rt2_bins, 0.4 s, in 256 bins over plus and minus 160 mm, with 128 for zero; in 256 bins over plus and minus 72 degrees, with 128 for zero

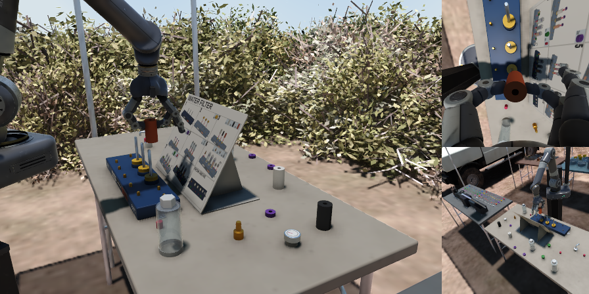R 427 -191 231, 10 11 -99, 75 -67 0, 30, tips 0 -28 157, 30 94 176, 0 25 159, -30 95 176. Base. Camera -454 -887 518, 85 43 -31, 44 -90 -2

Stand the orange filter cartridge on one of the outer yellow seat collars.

0 120 132 120 128 129 128 231 128 128 128 128 128 128 128 128 128 128 128 128 128 128 128
